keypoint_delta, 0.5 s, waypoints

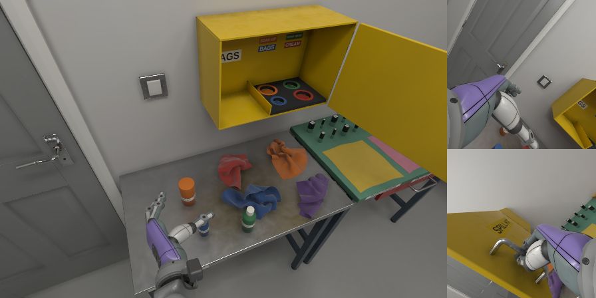R 657 424 439, -100 0 -8, -8 0 100, 0, tips 15 47 122, 23 52 126, 4 49 123, -12 49 120. L -75 454 279, 37 26 89, 92 0 -38, 96, tips 15 12 123, 21 -106 124, 4 -106 125, -13 -107 122. Base. Camera 824, 1 70 71, 100 -2 0

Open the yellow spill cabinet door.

R513499506499500503500500503t504519490i496480491m500496498r500500500 L500500499 B500500500
